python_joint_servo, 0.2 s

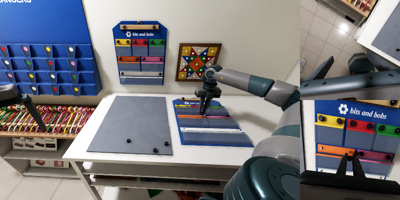R joints 91 92 -90 98 -90 92 43, 430 -669 858, 0 0 -100, -61 -79 0, 18. L joints 108 33 -90 96 106 -98 64, 608 156 1018, 0 0 -100, 0 -100 0, 128. Torso joints 593. Base. Head -35 33. Camera 127 -53 1339, 69 -48 -55, -57 -82 0
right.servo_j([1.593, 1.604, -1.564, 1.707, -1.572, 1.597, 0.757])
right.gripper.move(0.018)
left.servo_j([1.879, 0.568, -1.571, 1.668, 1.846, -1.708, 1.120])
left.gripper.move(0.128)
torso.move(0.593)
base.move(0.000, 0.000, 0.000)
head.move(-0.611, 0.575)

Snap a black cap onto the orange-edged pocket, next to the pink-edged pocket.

right.servo_j([1.592, 1.602, -1.565, 1.704, -1.572, 1.594, 0.756])
right.gripper.move(0.000)
head.move(-0.609, 0.576)
